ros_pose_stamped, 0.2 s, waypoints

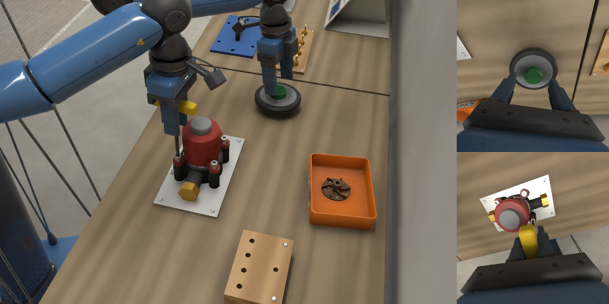R 376 101 153, 0 0 -100, 0 -100 0, 22. L 489 412 72, 15 -3 -99, 22 98 0, 66. Base. Camera 692 -474 711, -25 67 -70, 93 36 2
right_pose: {position: {x: 0.3765, y: 0.1008, z: 0.1533}, orientation: {x: 1.000, y: -0.001, z: -0.001, w: 0.002}}
right_gripper: {position: 0.0215}
left_pose: {position: {x: 0.4885, y: 0.4119, z: 0.0721}, orientation: {x: 0.109, y: 0.991, z: -0.008, w: 0.079}}
left_gripper: {position: 0.0660}
base: {forward: 0.0000, left: 0.0000, turn_left: 0.000}

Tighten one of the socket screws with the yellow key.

right_pose: {position: {x: 0.3767, y: 0.0993, z: 0.1510}, orientation: {x: 0.974, y: -0.227, z: 0.001, w: 0.000}}
right_gripper: {position: 0.0000}
left_pose: {position: {x: 0.4889, y: 0.4119, z: 0.0719}, orientation: {x: 0.108, y: 0.991, z: -0.009, w: 0.078}}
